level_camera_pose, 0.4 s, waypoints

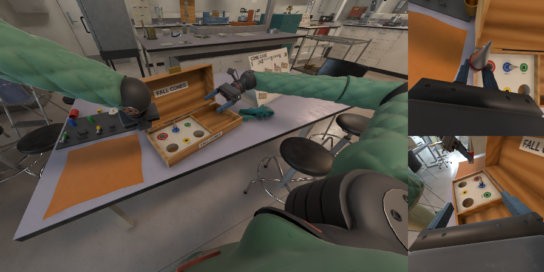R 40 322 563, -83 36 -42, -45 0 89, 110. L -233 334 415, -26 84 48, 88 0 48, 28. Base. Head -29 43. Camera 464, 0 68 73, 100 0 0
R510581391417536458455500589110 L442584354474584548588500548028 B500500500 E500500

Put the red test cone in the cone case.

L453594362465570563588500548000
